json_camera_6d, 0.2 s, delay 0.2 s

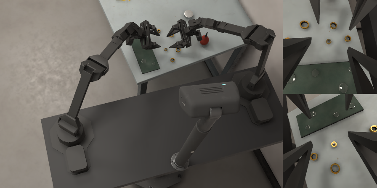R 150 -274 1874, -71 37 60, -15 -91 38, 66. L 85 -275 1863, 68 23 70, 7 92 -37, 66. Camera 1705, 4 -38 -92
{"right": {"position": [0.150, -0.274, 1.874], "rotation": [-0.685, -0.180, -0.706, -0.155, -0.911, 0.383], "gripper": 0.066}, "left": {"position": [0.085, -0.275, 1.863], "rotation": [0.732, -0.305, -0.609, 0.074, 0.924, -0.374], "gripper": 0.066}}

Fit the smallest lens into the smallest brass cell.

{"right": {"position": [0.151, -0.276, 1.869], "rotation": [-0.689, -0.173, -0.703, -0.158, -0.912, 0.379], "gripper": 0.066}, "left": {"position": [0.082, -0.275, 1.860], "rotation": [0.734, -0.306, -0.606, 0.073, 0.923, -0.378], "gripper": 0.066}}
